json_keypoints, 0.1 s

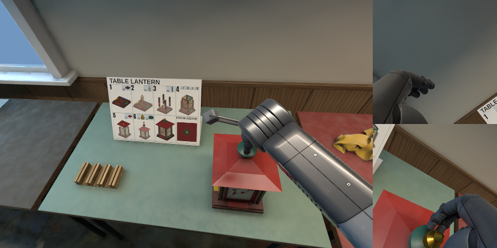R 398 -512 294, -2 0 -100, 88 -47 -1, 29, tips 14 25 124, 24 68 126, 5 69 126, -10 43 56, -22 41 51. L 548 63 586, 47 -17 -87, -81 30 -50, 96, tips 15 12 123, 21 -106 124, 4 -106 125, -13 -107 122, -28 -104 102. Base. Camera 101 -330 750, 66 -4 -75, -13 -99 -6
{"right": {"points": [400.3, -511.9, 413.7, 376.9, -501.0, 294.1, 419.9, -523.7, 293.5], "thumb": [14.3, 24.8, 124.0], "index": [24.1, 68.0, 125.8], "middle": [5.4, 68.7, 125.7], "ring": [-10.0, 42.6, 55.8], "little": [-21.7, 41.5, 51.0]}, "left": {"points": [491.5, 83.1, 689.8, 500.6, 80.2, 556.9, 595.0, 45.4, 614.7], "thumb": [15.0, 12.0, 123.1], "index": [21.1, -105.6, 124.2], "middle": [4.0, -106.2, 125.3], "ring": [-12.6, -106.9, 121.5], "little": [-28.1, -104.4, 102.2]}, "base": [0.0, 0.0, 0.000]}

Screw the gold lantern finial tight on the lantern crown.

{"right": {"points": [399.0, -514.1, 414.5, 373.8, -511.5, 294.7, 422.6, -517.8, 294.4], "index": [24.2, 67.9, 125.8], "middle": [5.4, 68.9, 125.6], "ring": [-10.5, 42.2, 55.7], "little": [-20.9, 40.6, 51.8]}, "left": {"points": [492.0, 83.0, 689.5, 501.1, 80.2, 556.6, 595.5, 45.4, 614.4]}, "base": [0.0, 0.1, 0.000]}
